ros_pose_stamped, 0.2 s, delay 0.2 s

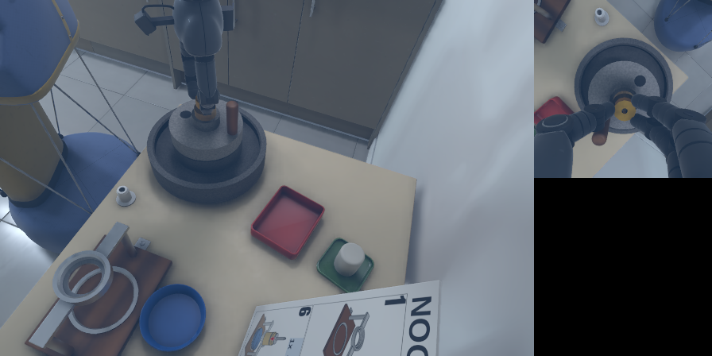R 608 -394 176, -1 0 -100, -25 97 0, 21, tips 0 -23 176, 15 21 178, -15 21 178. Camera 679 -870 577, 7 60 -80, 100 -2 8
pose: {position: {x: 0.6082, y: -0.3943, z: 0.1757}, orientation: {x: 0.129, y: -0.992, z: -0.001, w: 0.005}}
gripper: {position: 0.0213}
thumb: {thumb_x: 0.0000, thumb_y: -0.0228, thumb_z: 0.1763}
index: {index_x: 0.0152, index_y: 0.0207, index_z: 0.1780}
middle: {middle_x: -0.0152, middle_y: 0.0214, middle_z: 0.1778}

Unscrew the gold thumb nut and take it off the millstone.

pose: {position: {x: 0.6092, y: -0.3934, z: 0.1764}, orientation: {x: 0.259, y: -0.966, z: 0.000, w: 0.002}}
gripper: {position: 0.0272}
thumb: {thumb_x: 0.0000, thumb_y: -0.0261, thumb_z: 0.1767}
index: {index_x: 0.0152, index_y: 0.0243, index_z: 0.1783}
middle: {middle_x: -0.0152, middle_y: 0.0254, middle_z: 0.1781}
